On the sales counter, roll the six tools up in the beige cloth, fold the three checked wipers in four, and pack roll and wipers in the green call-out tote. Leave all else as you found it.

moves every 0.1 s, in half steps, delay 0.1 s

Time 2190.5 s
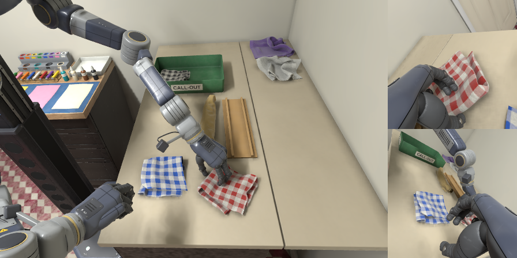C544 R446631319513593533555465576038t515520624i524573626m507573625r490540566l479539560e370623318 L504657356506600494419509558042t515482625i524425625m506425625r490460566l478461560e444590443

L498504504500500500500
L498504504502500502500
hold
hold
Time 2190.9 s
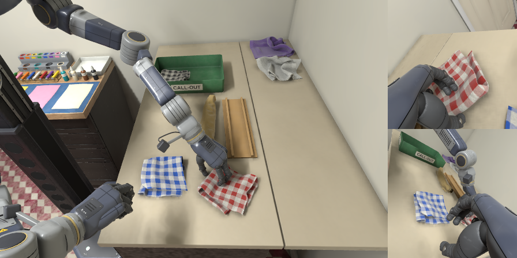C544 R446631319513593533555465576038t515520624i524573626m507573625r490540566l479539560e370623318 L504657356505600495419507558042t515481625i524425625m506425625r490460566l478461560e443590442

hold
hold
L498504504500500500500
hold
hold
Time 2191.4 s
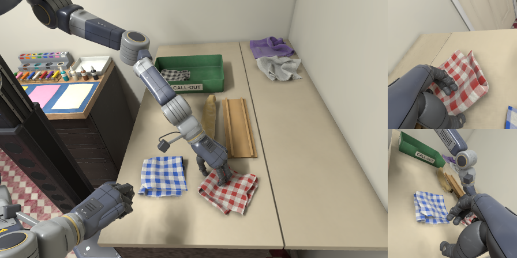C544 R446631319513593533555465576038t515520624i524573626m507573625r490540566l479539560e370623318 L504657356504600495419507558042t515481625i524425625m506425625r490460566l478461560e443590442

L498504502502500502500
hold
hold
Lt501501500
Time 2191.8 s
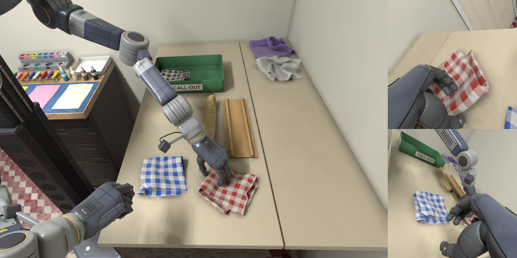C544 R446631319513593533555465576038t515520624i524573626m507573625r490540566l479539560e370623318 L504657356503600496419505558042t515482625i524425625m506425625r490460566l478461560e443589441

L496504504502500502500
hold
Lm500500501
Li500500501
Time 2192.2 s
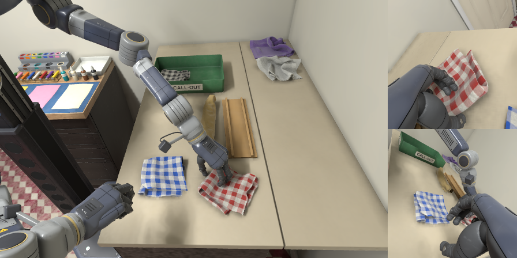C544 R446631319513593533555465576038t515520624i524573626m507573625r490540566l479539560e370623318 L504657356503600496419504558043t515482625i524425625m506425625r490460566l478461560e443589440

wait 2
Lt500495500i500507500m500505500
hold
Lt499495500i500508499m500505500
Lt499495500i500508499m500505500
